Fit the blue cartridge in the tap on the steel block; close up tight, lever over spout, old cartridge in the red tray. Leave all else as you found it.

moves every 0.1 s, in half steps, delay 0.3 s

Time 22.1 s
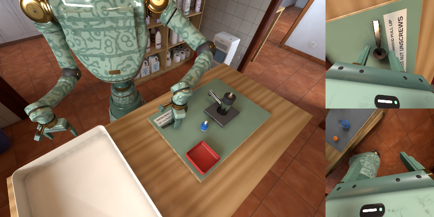C551 R374684346500600499401500484110e378636419 L521663359490599498478500598054e559599424

L498496500490488533500
L498496500488488532500
L498494500488486532500
L500494500488486530500
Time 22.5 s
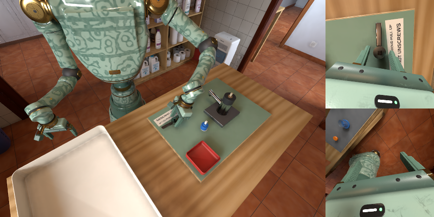C551 R374684346500600499401500484110e378636419 L521662358467594489468500595054e562598432

L500496500488486530500
L498496500486488530500
L498496500485488529500
L500496500488490524500
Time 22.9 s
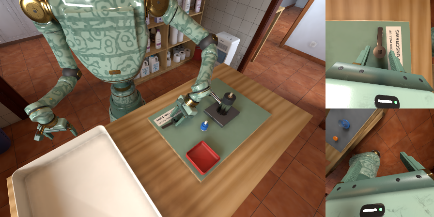C551 R374684346500600499401500484110e378636419 L520661358448582477459500591054e563598440

L502498500492492515500
L500500500496496507500
L498500501
hold
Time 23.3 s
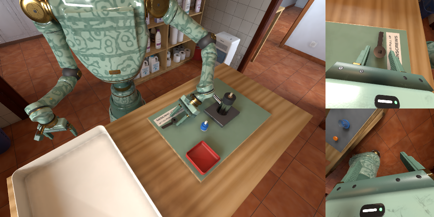C551 R374684346500600499401500484110e378636419 L521660358437570466453500588054e563599445

hold
hold
L500504500
L500508500
L500512500
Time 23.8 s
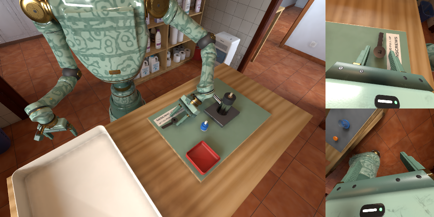C551 R374684346500600499401500484110e378636419 L520660358436568465452500587054e563600446

L500512502
L500506502
hold
hold
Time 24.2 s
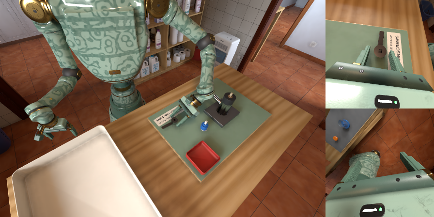C551 R374684346500600499401500484110e378636419 L520663358436568465452500588054e562601445

L500500500500500500460
L500500500500500500460
L500498500500500500460
L500498500500500500490
L500492500500500498490
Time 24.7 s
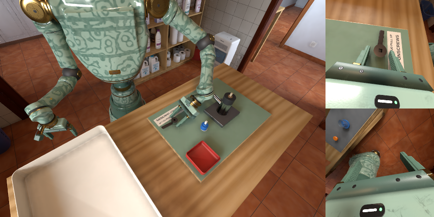C551 R374684346500600499401500484110e378636419 L521663358436568465452500588036e562601445

L500476502501502496490
L501468502504506491500
L503474505511514482500
L503482505513518474500
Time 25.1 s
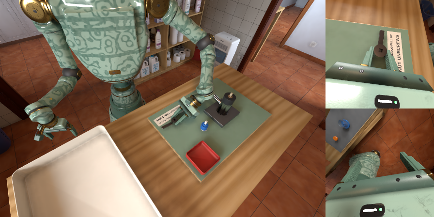C551 R374684346500600499401500484110e378636419 L521662358437569465452500588033e563599445

L503486505511518472500
L505486505511516472500
L507484506512516470500
L507484504510518469500
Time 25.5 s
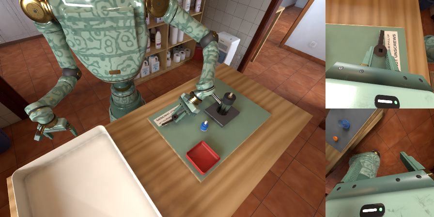C551 R374684346500600499401500484110e378636419 L521657359445580477461500592033e565595440

L507484504509518471500
L505484503507516471500
L506484501506516468500
L507482504506518468500
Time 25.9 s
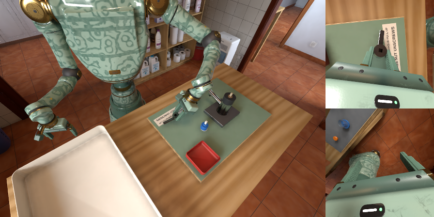C551 R374684346500600499401500484110e378636419 L523653360463592490473500596033e565593433

L508482502505518470500
L508482502503516470500
L508480502503516470500
L508480500501518469500
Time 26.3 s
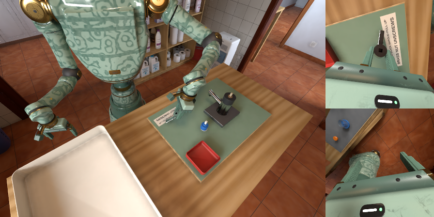C551 R374684346500600499401500484110e378636419 L524650361485599498486500599033e564591426

L509482498501518469500
L509482498499516469500
L510480494498516468500
L512480493498516468500
